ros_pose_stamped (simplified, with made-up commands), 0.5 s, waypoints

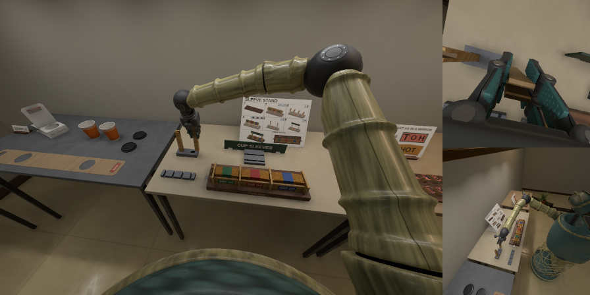R 774 210 973, 34 -1 -94, -4 -100 -1, 23. Base. Camera 134 8 1443, 75 7 -66, 9 -100 0
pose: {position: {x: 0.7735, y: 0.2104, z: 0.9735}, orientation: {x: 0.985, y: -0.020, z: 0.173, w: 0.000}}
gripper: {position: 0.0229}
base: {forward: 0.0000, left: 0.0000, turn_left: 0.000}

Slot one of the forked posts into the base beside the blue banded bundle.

pose: {position: {x: 0.7241, y: 0.0284, z: 0.9791}, orientation: {x: 0.978, y: -0.026, z: 0.206, w: -0.026}}
gripper: {position: 0.0000}
